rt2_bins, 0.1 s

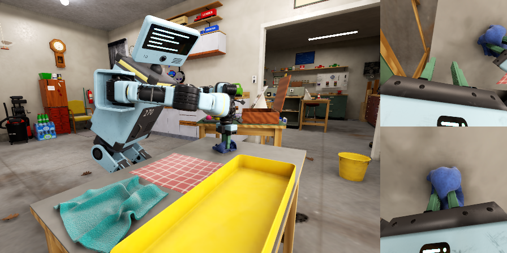R 541 -10 21, 0 1 -100, 77 -64 -1, 17. L 533 173 113, -2 -8 -100, -32 -94 8, 39. Base. Camera 629 -957 302, -28 94 -18, 96 28 -2

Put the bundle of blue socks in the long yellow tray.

0 128 128 128 128 128 128 235 128 128 128 128 128 128 165 128 128 128
